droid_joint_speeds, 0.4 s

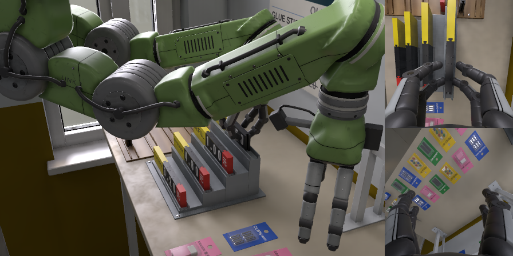R joints 49 -22 84 57 105 165 22, 337 -491 1051, 0 0 -100, 83 56 0, 126, tips 18 -74 147, 18 74 147, -18 74 147, -18 -74 147. L joints -47 28 29 46 107 146 -28, 469 -136 979, 6 27 -96, 98 -22 0, 24, tips 19 20 147, 18 -20 147, -18 -12 145, -18 12 145. Torso joints 809. Base. Camera -81 -791 1429, 48 75 -46, 84 -55 -2

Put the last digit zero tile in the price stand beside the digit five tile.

[0.00, 0.00, 0.00, 0.00, 0.00, 0.00, 0.00, 0.00, 0.000, 0.000, 0.000, 0.000, 0.000, 0.000, 0.000, 0.000, 0.000, 0.000, 0.000, 0.000, 0.00, -0.05, 0.21, -0.08, -0.16, 0.18, -0.17, 0.77, 0.000, 0.007, 0.000, 0.000, -0.007, 0.000, 0.000, -0.042, 0.016, 0.000, 0.041, 0.016, 0.000, 0.000, 0.000, 0.000]
